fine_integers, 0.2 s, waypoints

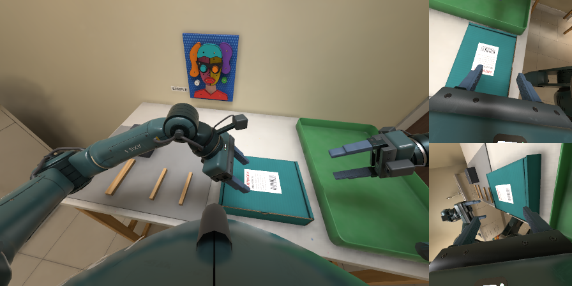R 341 -317 183, 13 83 -54, -7 -54 -84, 93. L 327 -77 164, -8 -67 -74, -99 13 -1, 74. Base. Head 0 46. Camera 110 0 502, 70 0 -72, 0 -100 0
34107,-31735,18256,-21416,1516,-970,9313,32690,-7726,16410,16550,-18922,6525,7392,0,0,0,-12,7987

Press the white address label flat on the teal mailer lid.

34111,-31735,18245,-21418,1508,-971,9313,32710,-7642,16435,16555,-18997,6456,9342,-12,-7,-1,-13,7984
